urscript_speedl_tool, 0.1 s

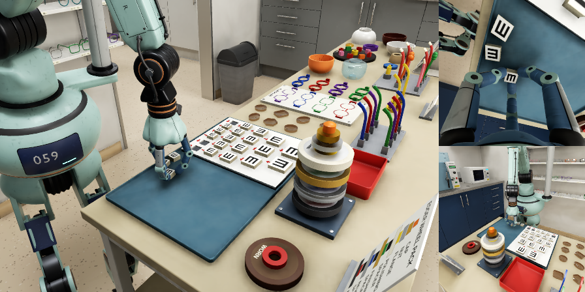R -125 461 643, 0 100 0, 75 0 -66, 22, tips 0 -18 146, 17 10 146, -16 9 146. Base. Camera 485, -1 52 85, 100 2 0

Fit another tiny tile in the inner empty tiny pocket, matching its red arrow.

speedl(in_tool([0.000, 0.002, -0.069, 0.00, 0.00, 0.00]), a=5)
rq_move(242)
set_thumb([0.000, 0.000, 0.000])
set_index([0.000, 0.000, 0.000])
set_middle([0.000, 0.000, 0.000])
set_base([0.000, 0.000, 0.00])
